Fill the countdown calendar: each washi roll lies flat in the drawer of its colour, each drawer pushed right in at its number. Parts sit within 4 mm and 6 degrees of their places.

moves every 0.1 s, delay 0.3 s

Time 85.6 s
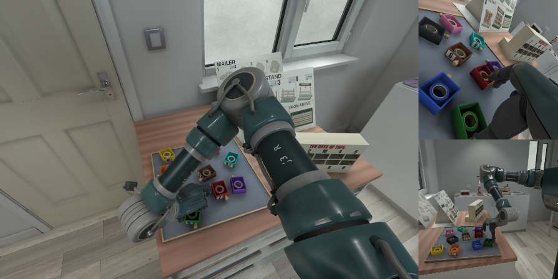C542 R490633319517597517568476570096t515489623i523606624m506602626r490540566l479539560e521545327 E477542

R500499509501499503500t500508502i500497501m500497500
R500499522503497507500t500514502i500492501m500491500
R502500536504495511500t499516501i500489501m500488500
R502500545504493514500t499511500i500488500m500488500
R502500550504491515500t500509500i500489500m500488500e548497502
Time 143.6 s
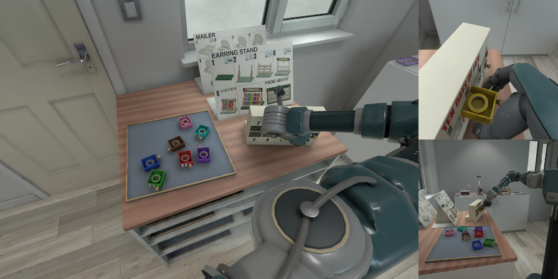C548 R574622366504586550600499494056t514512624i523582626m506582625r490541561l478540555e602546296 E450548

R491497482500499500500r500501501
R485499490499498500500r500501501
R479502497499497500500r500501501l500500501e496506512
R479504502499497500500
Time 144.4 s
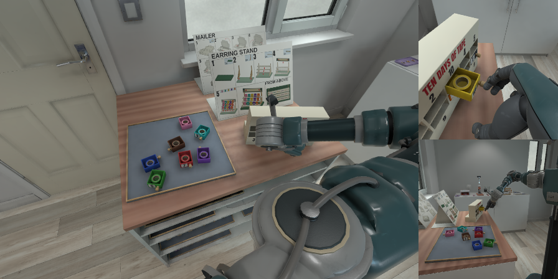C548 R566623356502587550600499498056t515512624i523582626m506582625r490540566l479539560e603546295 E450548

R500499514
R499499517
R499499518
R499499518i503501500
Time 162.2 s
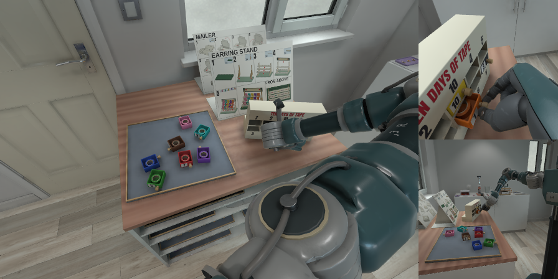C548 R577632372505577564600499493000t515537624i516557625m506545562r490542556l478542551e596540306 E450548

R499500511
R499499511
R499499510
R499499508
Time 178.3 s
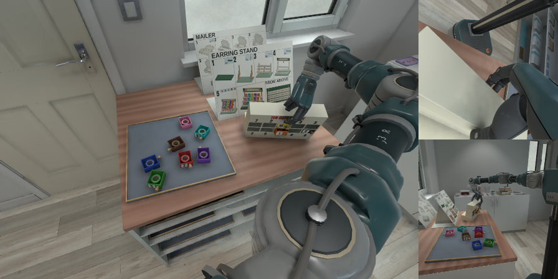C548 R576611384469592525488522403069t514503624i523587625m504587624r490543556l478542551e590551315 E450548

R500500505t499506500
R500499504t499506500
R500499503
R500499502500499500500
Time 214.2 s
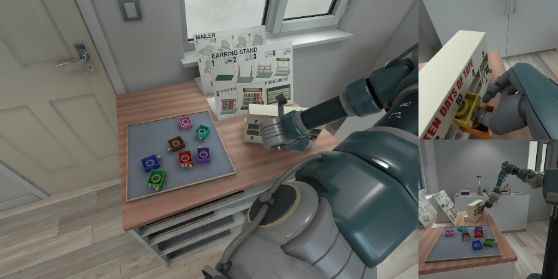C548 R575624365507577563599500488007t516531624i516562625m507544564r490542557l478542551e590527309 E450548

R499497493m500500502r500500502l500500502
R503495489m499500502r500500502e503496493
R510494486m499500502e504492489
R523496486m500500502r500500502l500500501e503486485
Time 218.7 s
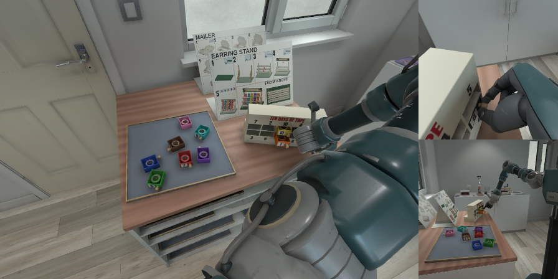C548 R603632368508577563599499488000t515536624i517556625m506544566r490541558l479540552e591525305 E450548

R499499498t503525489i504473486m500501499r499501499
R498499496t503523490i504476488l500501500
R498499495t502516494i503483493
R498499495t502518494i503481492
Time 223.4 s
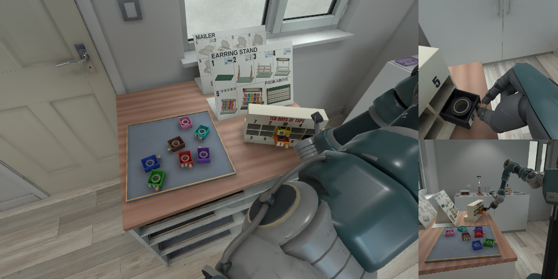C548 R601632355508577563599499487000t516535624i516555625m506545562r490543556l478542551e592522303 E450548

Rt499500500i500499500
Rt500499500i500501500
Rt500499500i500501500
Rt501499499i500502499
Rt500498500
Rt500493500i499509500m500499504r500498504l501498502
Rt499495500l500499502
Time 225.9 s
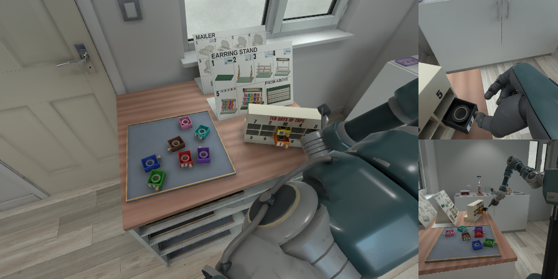C548 R600623352508577563599499488013t515527624i515567625m507543574r490540566l478539559e592515296 E450548

Rt500468499i506531499m497543547
Rt500471497i506524497m499557537
Ri506514497m502541516
Rt500492498m503524501
hold
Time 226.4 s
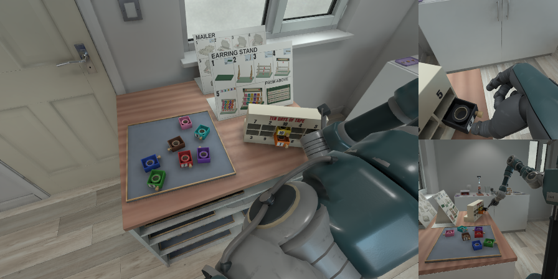C548 R600623352508577563599499488054t515506626i517592628m504558611r490540566l478539559e592515296 E450548

hold
R499500500500501501500t500505501i500494500m500494499
R500500501499501502500t500511501i500488501m500488500
R501500502497502503500t500512501i500487500m500488500
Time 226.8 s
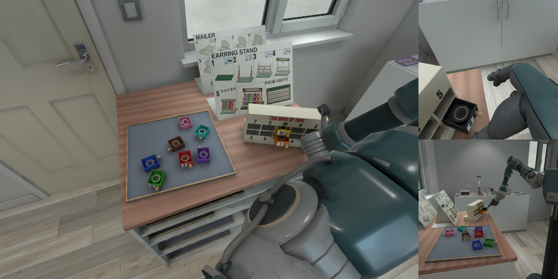C548 R600623352508577563599499488096t515488623i523605625m507604626r490540566l478539559e592515296 E450548

R502500503496502503500t500513500i501488500m500487500
R502500504496502504500t500512500i500489500m500488500
R503500504496503504500t500506500i500495500m500495500
R503500504495503505500t500505500i500496500m500496500
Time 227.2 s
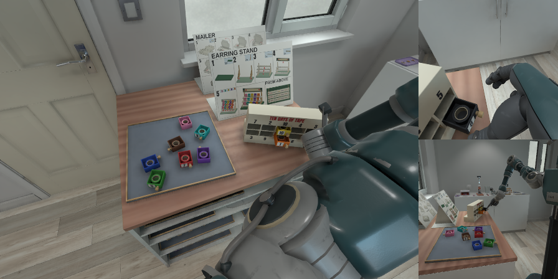C548 R601623353507578562599502486081t515498624i523593626m507594625r490540566l478539559e592514296 E450548

R502500504495503505500i500499500
R502499504495502504500t500512499i500494499m500494499r500500498l500500499
R502500504495502504500t500501500i500499500m500499500r500500501l501500500
R503500504495503505500t500499500r500500501
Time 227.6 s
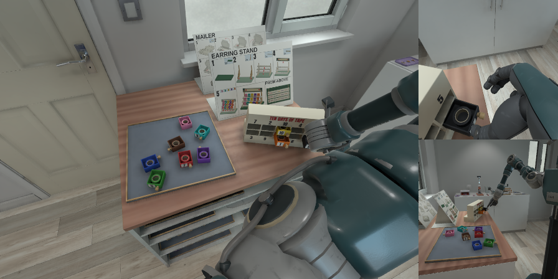C548 R602624354505583556598507482061t515508624i524583625m507585625r490540566l478539559e591512295 E450548

R503500505496503505500r500500501l500500501
R502500505496503504500
R502501504495502504500
R502501504495502505500
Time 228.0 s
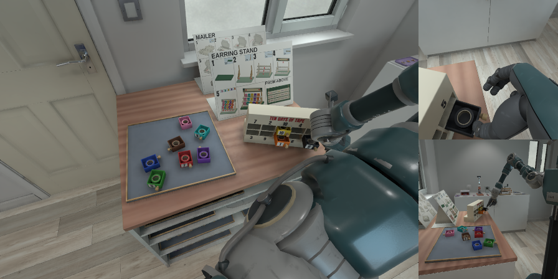C548 R603624356501587550597512477053t515513624i524581625m507582625r490540566l479539559e589510296 E450548

R502500503496502504500
R501500502497502503500
R500500502498501502500
hold
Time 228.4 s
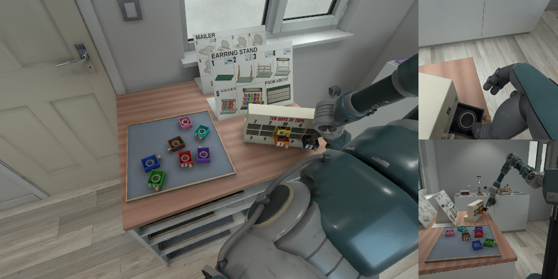C548 R604625358497590544595517473055t515512624i524581625m507582625r490540566l478539560e588509298 E450548

hold
hold
hold
R500499499
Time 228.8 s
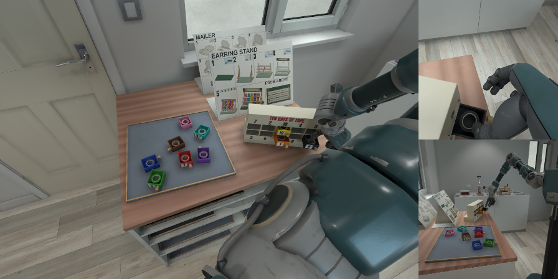C548 R605625359495591541594519471055t515512624i524581625m507582625r490540566l478539560e588509298 E450548

hold
R500500499
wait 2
R499499499
R499500499
R500505502
R502511505
R503513506
R503513504
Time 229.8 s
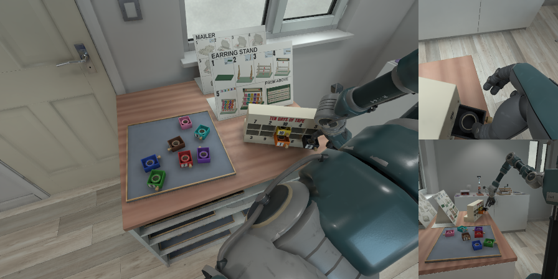C548 R605625359495591541594519471055t515512624i524581625m507582625r490540566l478539560e588509298 E450548

R503511503
R503510503
R501506504
R499502505
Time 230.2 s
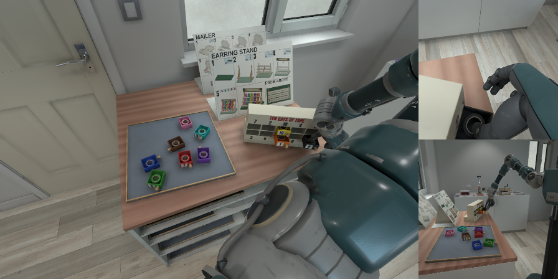C548 R607630361495591541594519471055t515512624i524581625m507582625r490540566l478539560e588514302 E450548

hold
R498498501
R497494498
R495488495
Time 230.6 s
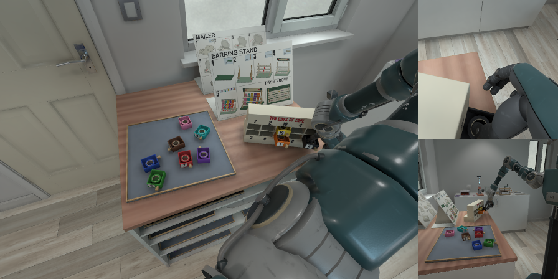C548 R607633363495591541594519471055t515512624i524581625m507582625r490540566l478539560e588516304 E450548

R490485492501500499500
R485485490501498497500
R477490488502495493500
R470495486504492490500
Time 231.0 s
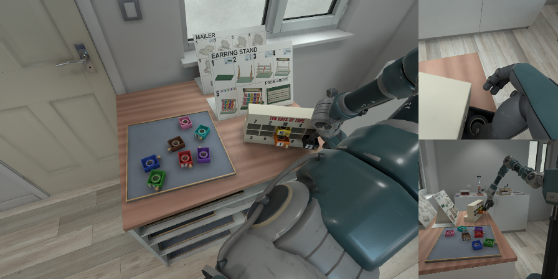C548 R606631363495591541594519471055t515512624i524581625m507582625r490540566l478539560e588514303 E450548

R467497486505492489500
R470498487504492489500
R477499490503494492500
R485499494502496495500
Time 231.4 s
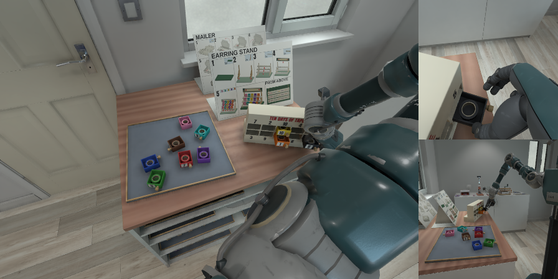C548 R598626358500590544597511477055t515512624i524581625m507582625r490540566l478539560e587511301 E450548

R493499497
R497500498501499499500
hold
hold
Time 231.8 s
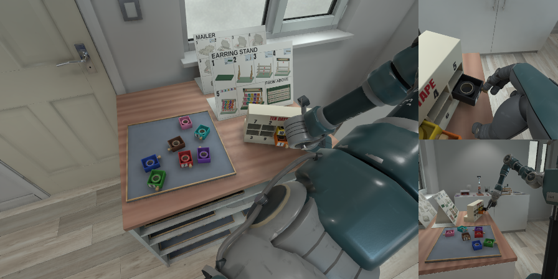C548 R589625354506587549599500486055t515512624i524581625m507582625r490540566l478539560e587513304 E450548

R501497499499503502500t500498500i500503500m500502500
R502494498499507504500t500492500i500508500m500508500
R503490496499512507500t500487500i500513500m500513500
R504488495498515509500t500484500i500512500m500516500e504492486
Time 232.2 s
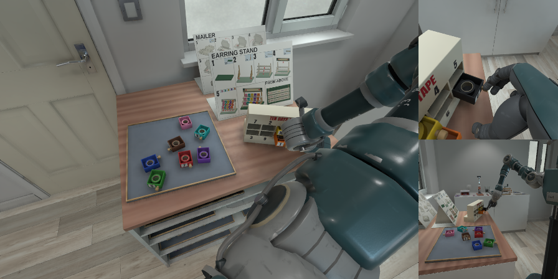C548 R588625354507587549599500487055t515512624i524581625m507582625r490540566l478539560e586514305 E450548

R505487495498516510500i500510500
R505488496499516510500i500506500
R505488496500516510500
R505487496501517510500
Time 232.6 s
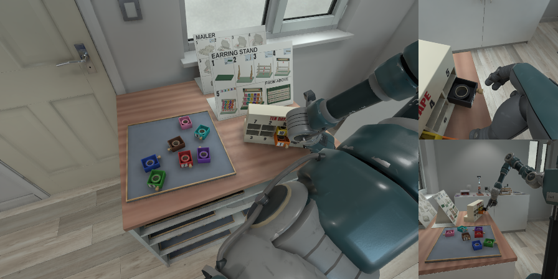C548 R590622353506588546596508472081t515499625i524594626m507595625r490540566l478539560e587510300 E450548

R505487497502517510500
R505488498503517510500
R505489499503516510500
R506489501504516509500
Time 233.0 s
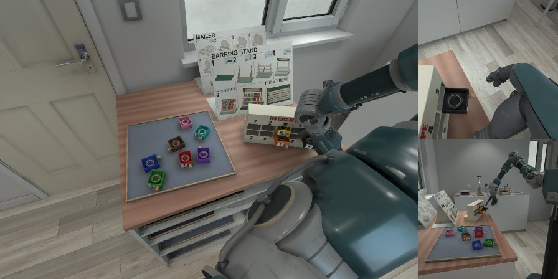C548 R592617351504589545584521450093t515493624i524600626m507601625r490540566l478539560e589507294 E450548

R505490504505517508500
R504492506505517508500
R503495508506516508500
R502497509506516508500
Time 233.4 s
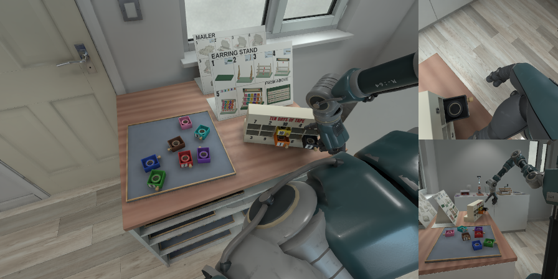C548 R594612352503587548566535433093t515493624i524600626m507601625r490540566l478539560e590506288 E450548

R501499510507517507500e507511500
R500501511508517506500e507512502
R499503511508517506500
R498504510508516505500
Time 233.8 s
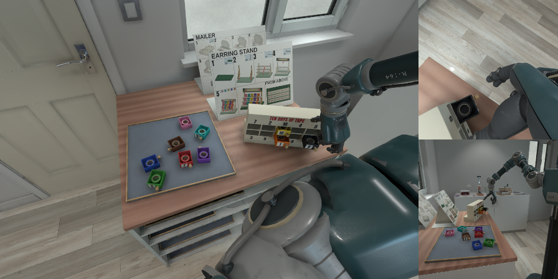C548 R596610355506584554543547423093t515493624i524600626m507601625r490540566l478539560e593507285 E450548

R497505510508516504500
R497504510509517504500
R497504510509517503500
R497505509509516503500
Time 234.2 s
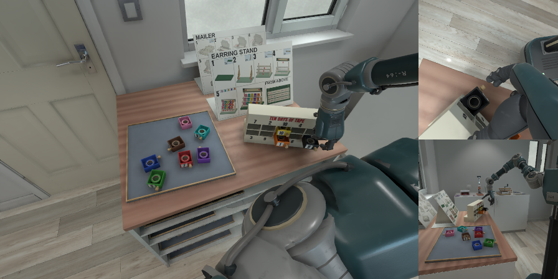C548 R597611360513578561519559421093t515493624i524600626m507601625r490540566l478539560e595511286 E450548

R497504507507512502500
R498503504505508501500
hold
R499500500501501500500
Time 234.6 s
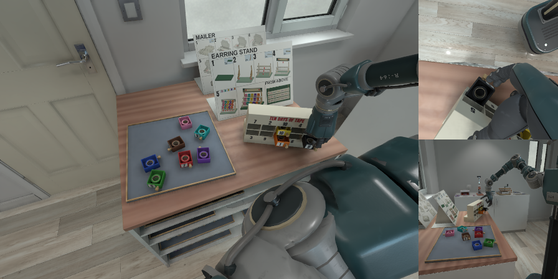C548 R596613365525571566498569427093t515493624i524600626m507601625r490540566l478539560e595512288 E450548

hold
hold
R498502499
R498506498
R498508496
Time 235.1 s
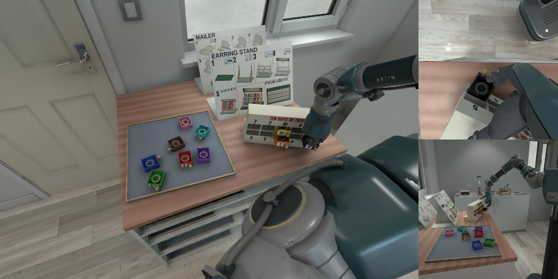C548 R596614366530568567491572431093t515493624i524600626m507601625r490540566l478539560e594513289 E450548

R498509494501500500500
R498509493503500499500
R499510493506500499500
R499511494508500499500
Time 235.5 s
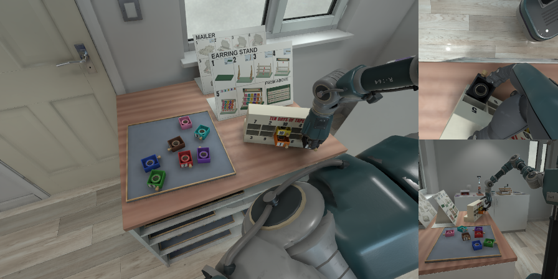C548 R596616366529568567492572431093t515493624i524600626m507601625r490540566l478539560e594513290 E450548

R499511497509500499500t500506502e502504501
R499507501509500499500t500510503
R499503505509500499500t500513504
R500500507510500499500t500516504
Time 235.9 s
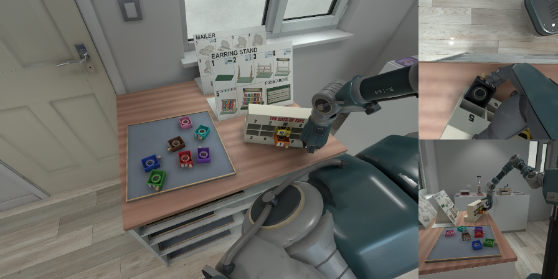C548 R596619364530562573492578437096t515486622i524600626m507601625r490540566l478539560e594512290 E450548

R501500508510500498500t500516504
R501500507507500499500t500515503m499495501
Rt500514503m499494502
Rt500514503i500497501m499493502
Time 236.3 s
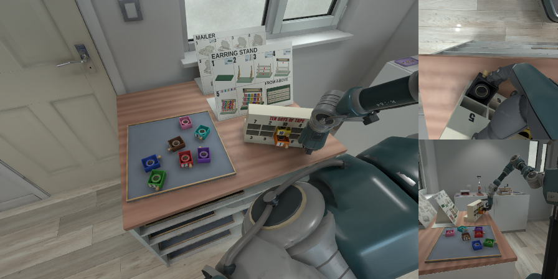C548 R596620366531551580494585448096t515487623i524602625m507605624r490540566l478539560e595514290 E450548

Rt500514503m499492502
Rm500492501
Rt500515503i501497500m500492501
R500500502m500491501
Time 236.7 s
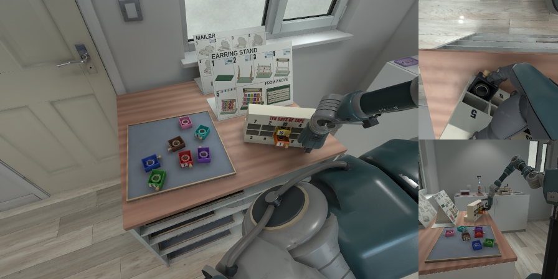C548 R596620367531547583494588453096t515491624i523602625m506605625r490540566l478539560e596515289 E450548

R500498499
R500495498499501499500t500515503
R500492499496501500500t500515502i501500500m499491500
R500490501493500500500t500503501i500497500m500494500
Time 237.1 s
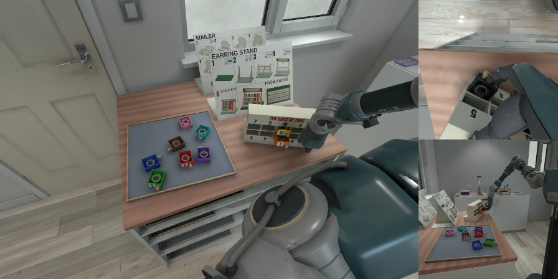C548 R596620367531546583494588453095t515491624i524600625m507603625r490540566l478539560e596515289 E450548

R500489504491500501500t501501500i499498500m500499500
R499492504491500501500t501503501i499497501m500500501r500500498l501500499e492495510
R498496502493500501500t501506501i500496501m500499500r500500497l501500498
R498502498496500501500t500507501m500497500r500500497l500500497
